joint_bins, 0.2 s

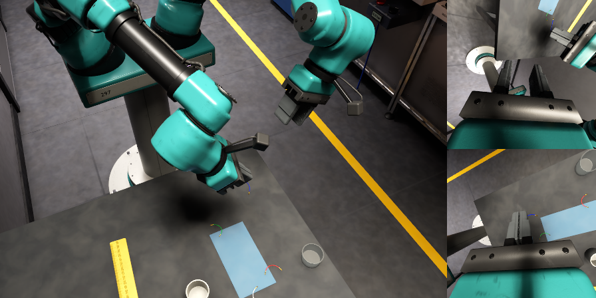R joints -14 53 66 17 52 -71, 765 -26 974, 10 58 -81, 97 -25 -6, 1. L joints -11 43 70 12 64 8, 722 115 1045, 1 -52 -86, 3 -86 52, 34. Camera 1151 -277 1607, -57 31 -76, 48 88 0

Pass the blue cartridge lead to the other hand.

136 126 128 160 140 49 5 130 145 104 161 133 117 78
